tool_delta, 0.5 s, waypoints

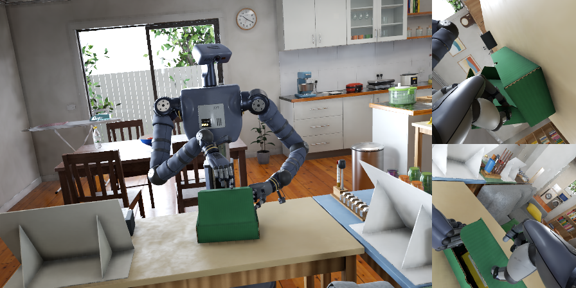R 1 466 1357, 7 99 -13, 46 -15 -87, 35, tips 15 12 124, 15 81 126, 6 43 74, -10 40 66, -21 39 60. L 96 565 1339, -29 22 -93, 95 -7 -31, 0, tips 14 -36 123, 18 -49 122, 7 -45 61, -10 -43 56, -22 -42 51. Base. Camera 659, -2 21 98, 100 9 0

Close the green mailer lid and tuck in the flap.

R495496510501499502499t500500500i500500500m500500499r500500500l500500500 L511509472503510487506t500509500i499490501m500500502r500500501l500500501 B500500500
